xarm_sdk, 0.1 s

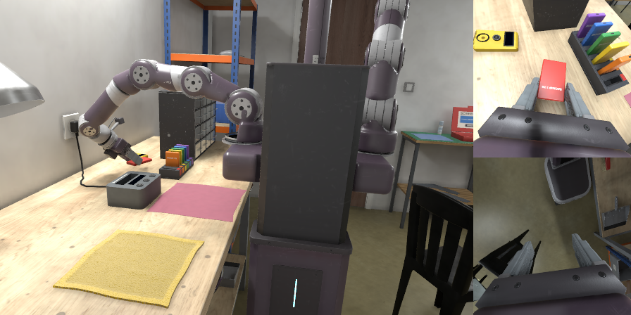R 300 -250 281, -9 1 -100, 13 99 0, 76. L 199 630 203, 64 -36 -68, -46 -89 4, 51. Base. Camera -919 48 562, 95 15 -27, 17 -98 4
right.set_servo_cartesian([299.8, -250.3, 281.4, -179.9, -5.3, 172.4])
right.set_gripper_position(687)
left.set_servo_cartesian([199.2, 629.6, 202.5, 176.9, -46.8, -25.0])
left.set_gripper_position(460)
base.move(0.0, 0.0, 0.0)

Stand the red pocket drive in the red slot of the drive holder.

right.set_servo_cartesian([299.5, -250.7, 281.4, -179.9, -5.3, 172.4])
left.set_servo_cartesian([191.5, 626.0, 225.2, 166.3, -49.6, -2.5])
left.set_gripper_position(370)
base.move(0.0, -0.1, 0.0)
